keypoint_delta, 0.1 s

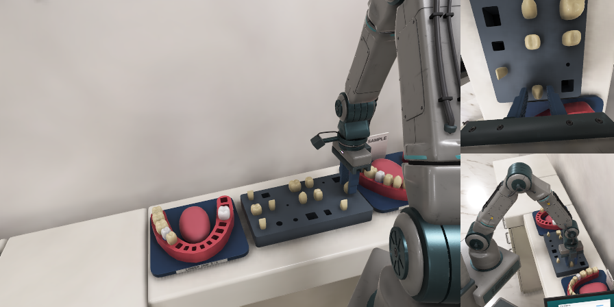R 247 566 721, 0 100 0, -20 0 98, 33. Base. Camera 627, -6 52 85, 99 11 0

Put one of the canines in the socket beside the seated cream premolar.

R500508500500500501500500501 B500500500
